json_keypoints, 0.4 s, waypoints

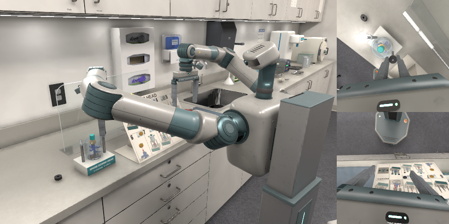R 435 79 235, 0 0 -100, 0 100 0, 128. L 534 491 153, 0 0 -100, 89 -47 0, 28. Base. Camera -454 902 615, 73 -59 -34, -63 -78 0
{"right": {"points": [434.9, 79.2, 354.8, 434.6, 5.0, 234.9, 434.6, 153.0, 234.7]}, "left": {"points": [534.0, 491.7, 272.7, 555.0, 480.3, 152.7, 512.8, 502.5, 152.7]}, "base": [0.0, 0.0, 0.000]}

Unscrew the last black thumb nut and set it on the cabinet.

{"right": {"points": [435.0, 79.1, 354.8, 434.8, 5.0, 234.8, 434.9, 153.0, 234.7]}, "left": {"points": [535.5, 491.8, 273.4, 550.1, 502.5, 153.2, 518.9, 480.9, 153.5]}}
